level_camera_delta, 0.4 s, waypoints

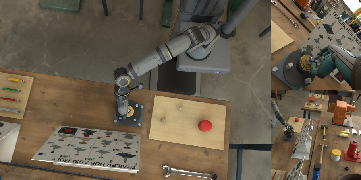R -37 1052 149, 6 100 -1, -14 0 -99, 6, tips 15 26 90, 15 54 92, 6 36 58. Base. Camera 1172, 1 97 23, 100 -1 0

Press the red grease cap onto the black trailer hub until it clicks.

R492500502500500500501t500500500i500501500m500500503 B500500500
